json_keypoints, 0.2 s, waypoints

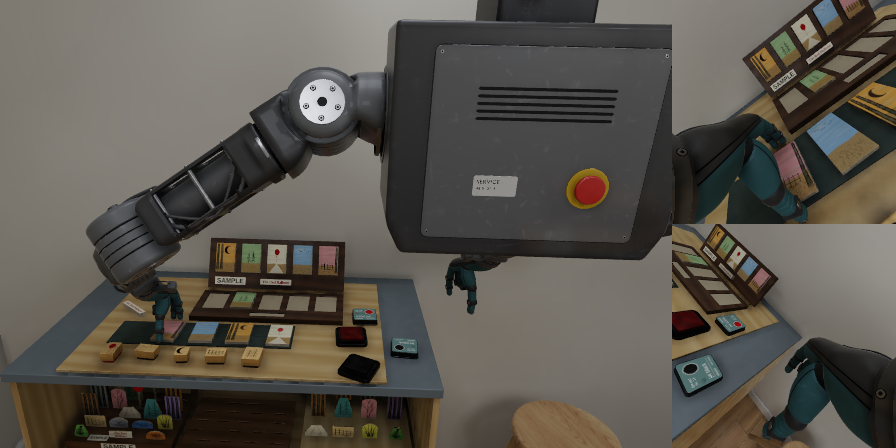R 394 -60 123, -1 0 -100, 94 34 -1, 53, tips 15 0 124, 15 93 125, 6 44 74, -10 40 66. L 372 645 33, 0 0 -100, -100 2 0, 91, tips 15 6 124, 24 -100 125, 6 -100 125, -10 -40 66. Base. Camera -620 209 652, 95 3 -33, 4 -100 2
{"right": {"points": [395.1, -60.5, 242.7, 359.2, -72.4, 123.1, 428.2, -47.8, 122.4], "thumb": [15.2, 0.2, 124.5], "index": [15.2, 93.3, 125.3], "middle": [6.3, 43.6, 74.5], "ring": [-10.0, 40.5, 66.4]}, "left": {"points": [372.0, 645.5, 152.7, 316.2, 646.3, 32.9, 427.0, 643.8, 32.6], "thumb": [15.0, 6.1, 124.1], "index": [24.1, -99.6, 125.5], "middle": [6.3, -99.9, 125.1], "ring": [-9.7, -39.9, 65.5]}, "base": [0.0, 0.0, 0.000]}

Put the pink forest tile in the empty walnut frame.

{"right": {"points": [395.1, -60.5, 242.7, 359.2, -72.4, 123.1, 428.3, -47.8, 122.4], "thumb": [15.1, -0.1, 124.5], "middle": [6.3, 44.4, 74.3], "ring": [-10.0, 40.6, 66.4]}, "left": {"points": [371.1, 645.1, 145.1, 315.3, 645.9, 25.2, 426.3, 643.4, 24.9], "thumb": [14.9, 6.6, 124.0], "index": [24.2, -99.7, 125.5], "middle": [6.3, -99.7, 125.1], "ring": [-9.8, -39.9, 65.6]}, "base": [-0.1, 0.0, 0.000]}
